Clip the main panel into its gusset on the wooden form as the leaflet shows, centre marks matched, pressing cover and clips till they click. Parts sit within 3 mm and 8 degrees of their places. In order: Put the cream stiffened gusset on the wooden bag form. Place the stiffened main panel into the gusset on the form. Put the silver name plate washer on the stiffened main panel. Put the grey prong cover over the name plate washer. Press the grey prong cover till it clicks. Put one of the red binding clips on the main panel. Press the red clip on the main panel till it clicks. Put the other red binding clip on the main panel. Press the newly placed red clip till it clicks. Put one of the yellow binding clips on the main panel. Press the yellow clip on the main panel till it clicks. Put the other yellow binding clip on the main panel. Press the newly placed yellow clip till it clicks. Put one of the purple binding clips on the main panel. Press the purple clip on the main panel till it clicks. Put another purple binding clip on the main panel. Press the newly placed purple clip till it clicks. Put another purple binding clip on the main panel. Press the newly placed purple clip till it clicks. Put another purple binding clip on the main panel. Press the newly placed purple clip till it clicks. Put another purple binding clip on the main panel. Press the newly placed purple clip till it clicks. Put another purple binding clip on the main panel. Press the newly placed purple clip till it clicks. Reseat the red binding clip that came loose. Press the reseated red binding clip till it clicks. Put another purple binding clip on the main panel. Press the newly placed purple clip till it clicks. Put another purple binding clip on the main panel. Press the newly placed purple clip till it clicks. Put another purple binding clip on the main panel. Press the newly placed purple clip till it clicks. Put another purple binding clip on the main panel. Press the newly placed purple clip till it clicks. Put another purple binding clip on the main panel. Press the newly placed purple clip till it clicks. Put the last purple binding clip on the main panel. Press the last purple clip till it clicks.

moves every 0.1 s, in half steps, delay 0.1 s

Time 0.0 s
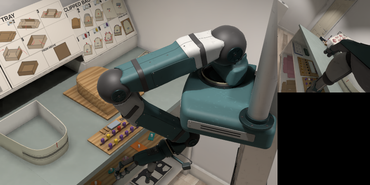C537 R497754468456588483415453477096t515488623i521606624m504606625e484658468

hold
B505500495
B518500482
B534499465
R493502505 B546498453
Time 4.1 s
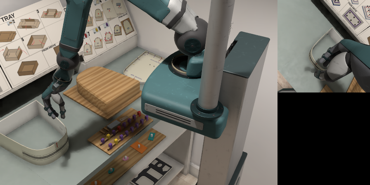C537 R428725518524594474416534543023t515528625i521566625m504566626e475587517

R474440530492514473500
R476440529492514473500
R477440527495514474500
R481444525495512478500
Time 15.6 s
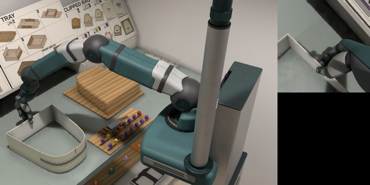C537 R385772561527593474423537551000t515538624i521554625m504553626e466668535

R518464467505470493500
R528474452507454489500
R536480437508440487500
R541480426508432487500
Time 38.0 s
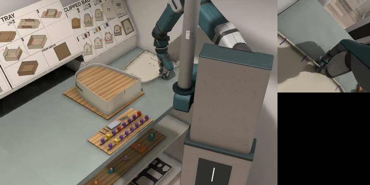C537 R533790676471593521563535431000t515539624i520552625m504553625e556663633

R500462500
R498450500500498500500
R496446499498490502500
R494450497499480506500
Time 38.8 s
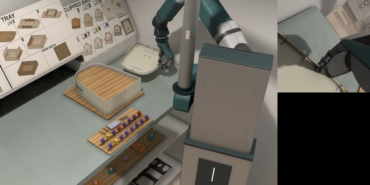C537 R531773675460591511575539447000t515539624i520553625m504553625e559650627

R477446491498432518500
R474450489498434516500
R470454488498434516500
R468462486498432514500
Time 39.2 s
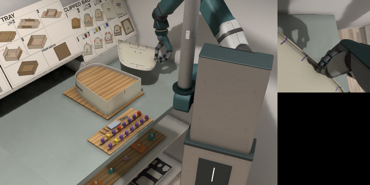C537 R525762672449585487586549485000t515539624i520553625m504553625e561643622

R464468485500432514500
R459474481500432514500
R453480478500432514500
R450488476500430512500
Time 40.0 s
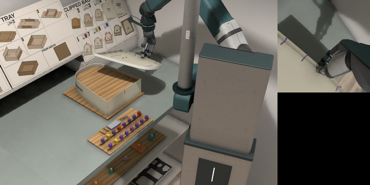C537 R508753661469577445555562556000t515539624i520553625m504553625e554641616

R443500467501432510500
R441500465501432508500
R441498463501432508500
R441498463503432508500
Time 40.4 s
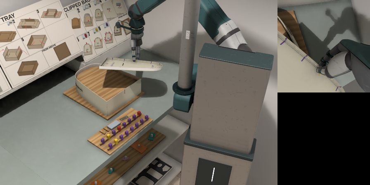C537 R496753654494577436518564575000t515539624i520553625m504553625e548643613

R442500461503432508500
R440498461503432508500
R440498459503430508500
R442500459503430506500
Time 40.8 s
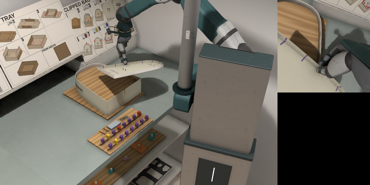C537 R485753646521578441476562574000t515539624i520553625m504553625e541646608

R444500459505432505500
R446500457505432505500
R444498457505432505500
R446498455505432505500
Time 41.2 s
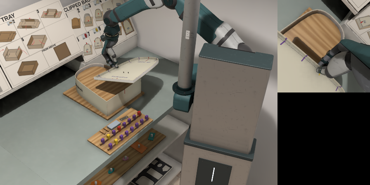C537 R472753638545581463437558551000t515539624i520553625m504553625e534650603

R446498455505432505500
R448498456507432505500
R450502456507432505500
R450504456507432505500
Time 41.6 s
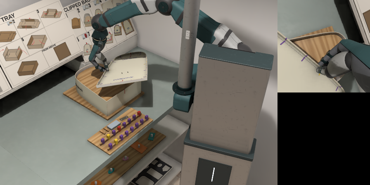C537 R462752631553584488419555521000t515539624i520553625m504553625e529654597

R450506456506432503500
R454508458508432503500
R459508461509436505500
R463510465508442503500
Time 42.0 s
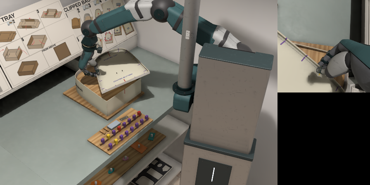C537 R450754622548585522418552478000t515539624i520553625m504553625e524658591

R468510470506452503500
R475508477506462501500
R484506486504474501500
R491502491502486502500
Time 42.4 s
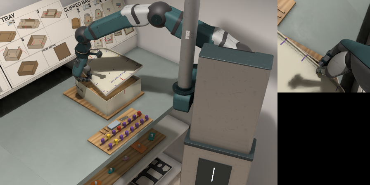C537 R443756617534584542430553452000t515539624i520553625m504553625e521661587

R497502496500494500500
R500500498500498500500
hold
hold
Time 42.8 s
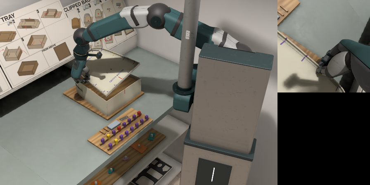C537 R441756616531584545433553448000t515539624i520553625m504553625e520662586

R501512504500498498500
R499526508499498496500
R499532508499498496500
R499526504
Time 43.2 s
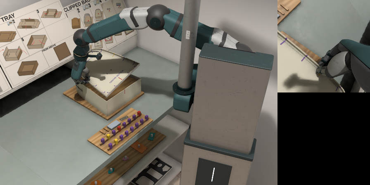C537 R441759616532583545434554447000t515539624i520553625m504553625e519664587

R502520500500500498500
R502516498
R502512498
R501508496
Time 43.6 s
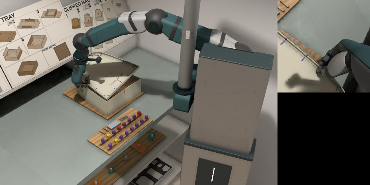C537 R441764617533583545435554447000t515539624i520553625m504553625e518668587

hold
R502500498
hold
hold
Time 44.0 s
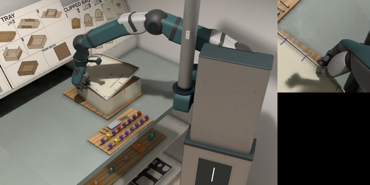C537 R441765616533583545435554447000t515539624i520552625m504553625e518668587

Rt501510497i500494498m500498499
Rt500501500i500499500m500499500
Rt500498500i500502500m500502500
Rt500497499i500505500m500505500
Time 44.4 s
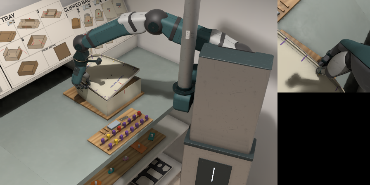C537 R441765616533583545435554447000t515538625i520553625m504553625e518668587

Rt500496499i500508500m500508500
Rt501496499i501509500
Ri501510501
Rt500499500i502510502
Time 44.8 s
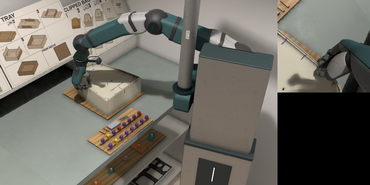C537 R441765616533583545435554447010t515533624i520556623m504560625e518668587

Ri502510503
hold
Ri500500501
Ri499496499
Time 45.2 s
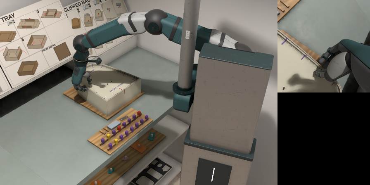C537 R441765616533583545435554447017t515532624i522566626m504562625e518668587

Ri499495499
R500492500t500487500i500510499m500513500
R502478500t500475500i500524500m500520500
R517462492498512500500t500468500i500531500m500525501
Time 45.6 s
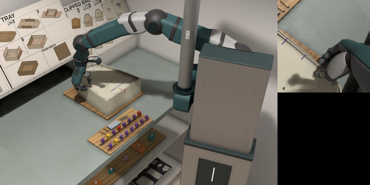C537 R441765616533583545435554447016t515532624i521563625m504562625e518668587

R543452476496532499500m500522500
R571456460492552497500m500515500
R596474445490570497500
R609490435489580495500
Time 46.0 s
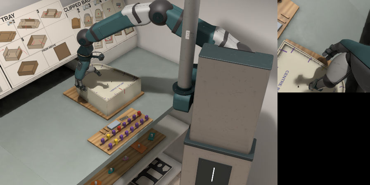C537 R450756611541584535426553460080t515499624i521595625m504593625e523655585

R612496431489584493500
R610498431491586493500
R610498431491586493500
R600510434493586493500
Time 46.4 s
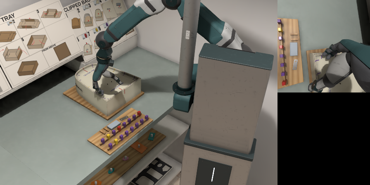C537 R473755596554584500416554504083t515497624i521596625m504596625e534638581

R587528440493586493500
R564552451495582493500
R541574462497576494500
R525576477497558494500
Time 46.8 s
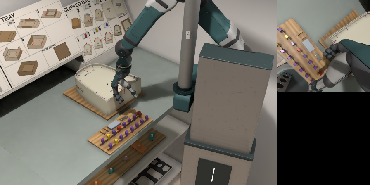C537 R491760582546581464435558548083t515497624i521596625m504596625e540631577

R513558488499530496500
R503534496
hold
R500502500
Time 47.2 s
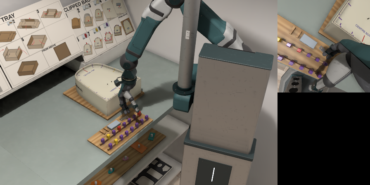C537 R494772578537580452452561563083t515497624i521596625m504596625e534637578

hold
hold
R502512502
R504524501500502502500
R502532502
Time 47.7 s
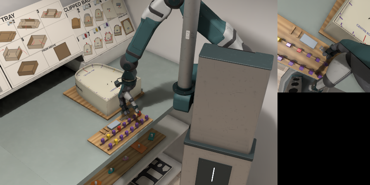C537 R494774579537580452451560563083t515497624i521596625m504596625e534637578

R500532500
R500528500
R500518500
R502508500
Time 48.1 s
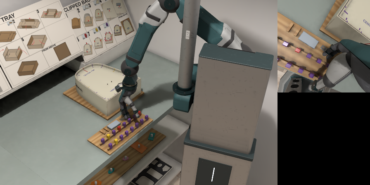C537 R494780579536580452451560564083t515497624i521596625m504596625e530641579

hold
hold
R499502504500496498500
R497502508500490498500
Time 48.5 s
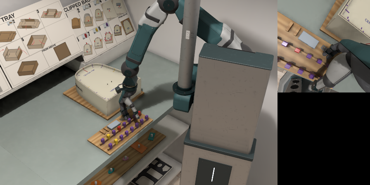C537 R494781579536580452451560564083t515497624i521596625m504596625e530642579

R498500514500474500500
R501500520500458500500i499503500
R499500524500444500500
R499500526500436500500i499503500
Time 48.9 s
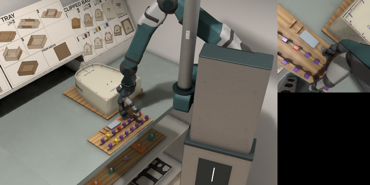C537 R494781582544580459441560554083t515497624i521594626m504595625e529643580

R497502525500438500500
R497500521500446500500
R498496514500462500500i500504499
R501488508500480500500m500502500
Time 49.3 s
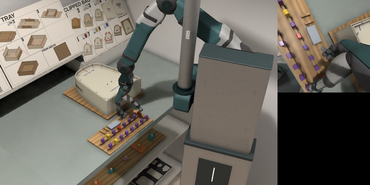C537 R494781587556580479425560528082t515497624i521594626m504595625e529644582

R502464502m500501500
R502446500i500499500
R500446500
R502458500
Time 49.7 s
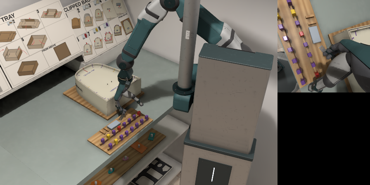C537 R494776589558580487422560517085t515497624i521598625m504596625e532640581

R500476500i500499500
hold
hold
hold
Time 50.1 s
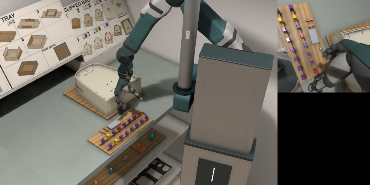C537 R494769589558580487422560518084t515497624i521596625m504596625e535636581

Rm500499500
Rt501498500i499503500m500486498
Rt501494500i497507500m501460482
Rt500492499i495508499m501455463
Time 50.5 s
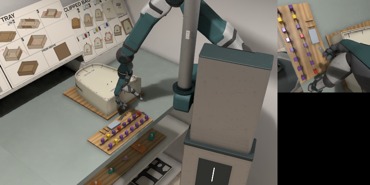C537 R494769589558580487422560518081t515496624i520598625m504586624e535636581

Rt500493499i496506499m502466458
Rm501486471
Rm501496488
Rm500499494
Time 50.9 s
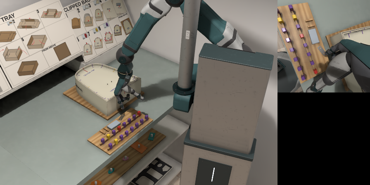C537 R494769589558580487422560518071t515488623i516605624m506544580e535636581

Rm500500495
R500502500501500504500t500511501i499488501
R496506501503498510500
R490512499507496521500t500513500i499488499
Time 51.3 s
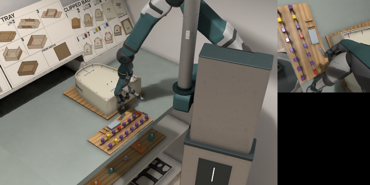C537 R494769589558581487421559518067t515490624i516602625m506544574e535636581

R482520500511496537500t500511495i500489489
R474528501515494551500t500512488i501487482
R468536502518494562500t500512484i501489485
R470538500518494564500t501510487i502490492
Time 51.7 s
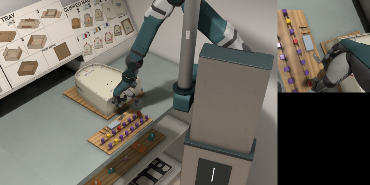C537 R488774589532595496407532518036t515510616i516579611m506544574e536635580

R476536499517494556500t501513493i501490499
R484534498511496541500i501488500
R492532499t501511499i500495500
R498524498i501496500
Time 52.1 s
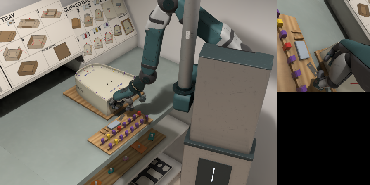C537 R482782590498600507401497517017t517524607i517567608m506544574e530642581

R500512500500500502500t500496500i501498499
Rt500501498i502490496m500500498
R500500500t501500500i500499500m500500501
Rt500503500m500500501
